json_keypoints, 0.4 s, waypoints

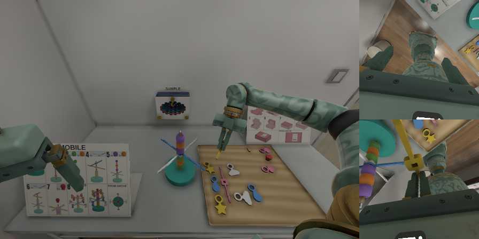R 365 -342 255, -28 45 -85, -85 -52 1, 6. L 325 124 398, 0 0 -100, 0 -100 0, 110. Base. Head -27 34. Camera 136 -41 616, 73 -38 -57, -46 -89 0
{"right": {"points": [398.0, -395.6, 357.1, 375.6, -335.2, 255.0, 353.8, -348.5, 255.2]}, "left": {"points": [325.9, 123.1, 518.1, 325.5, 58.6, 397.9, 325.4, 188.6, 398.4]}, "base": [0.0, 0.0, 0.000], "head": [-0.478, 0.600]}

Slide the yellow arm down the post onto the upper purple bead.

{"right": {"points": [469.1, -283.6, 424.6, 456.5, -219.8, 323.4, 437.7, -226.7, 323.3]}, "left": {"points": [326.1, 123.4, 518.2, 325.7, 58.7, 398.0, 325.6, 188.7, 398.4]}, "base": [0.1, 0.0, 0.000]}
